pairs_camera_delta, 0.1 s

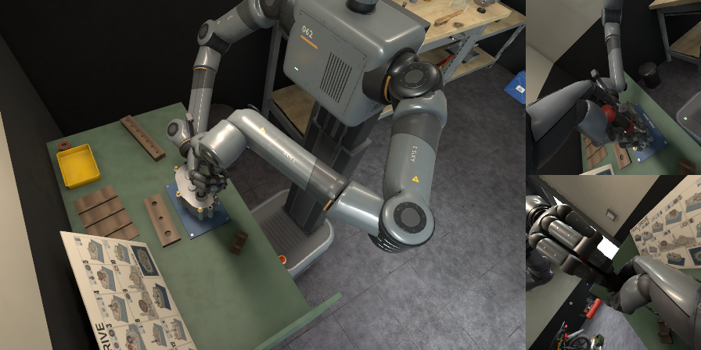R -108 7 864, 93 35 -14, -37 75 -55, 4, tips 17 37 123, 24 58 124, 6 57 125, -14 57 121. L -131 -31 824, -9 57 82, 47 75 -47, 31, tips 17 -23 123, 26 -71 124, 6 -70 124, -13 -41 62. Base. Camera 1807, 10 -57 -82

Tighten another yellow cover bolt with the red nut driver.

R: position x=+2 y=+0 z=+0 rotation rx=+0.0 ry=-0.1 rz=+0.1 grip=-1 thumb thumb_x=+0 thumb_y=+0 thumb_z=+0 index index_x=+0 index_y=+0 index_z=+0 middle middle_x=+0 middle_y=+0 middle_z=+0 ring ring_x=+0 ring_y=+0 ring_z=+0 | L: position x=+2 y=+0 z=+0 rotation rx=+2.5 ry=-13.9 rz=-20.1 grip=+5 thumb thumb_x=+0 thumb_y=+3 thumb_z=+0 index index_x=+0 index_y=-2 index_z=+0 middle middle_x=+0 middle_y=-3 middle_z=+0 ring ring_x=+0 ring_y=+0 ring_z=+0
